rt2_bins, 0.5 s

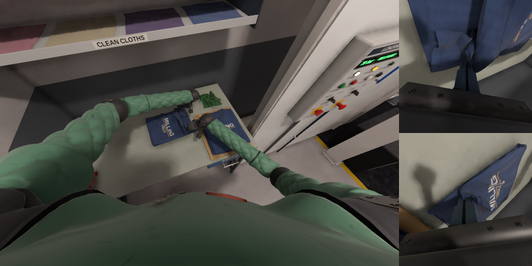R 655 84 848, 15 63 -76, -31 76 57, 3. L 864 172 847, 11 63 -77, -30 76 57, 2. Base. Head 0 58. Camera 134 0 1663, 52 0 -85, 0 -100 0

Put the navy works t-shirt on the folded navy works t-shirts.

0 134 111 130 128 128 128 255 135 111 129 128 128 128 255 128 128 128 128 128
